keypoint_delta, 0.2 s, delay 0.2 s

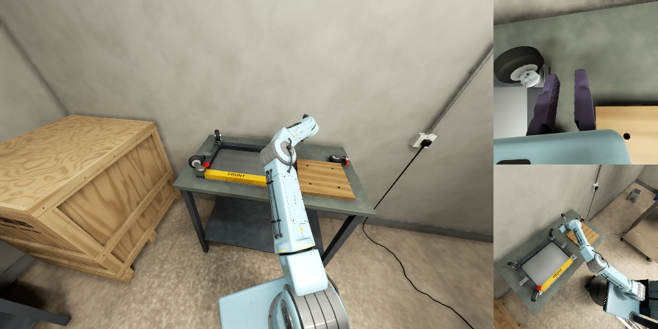R 300 484 865, 5 65 75, 100 0 -7, 19. Camera 617, 0 63 78, 100 0 0

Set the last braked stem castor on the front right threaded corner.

R595522445510504497509502495
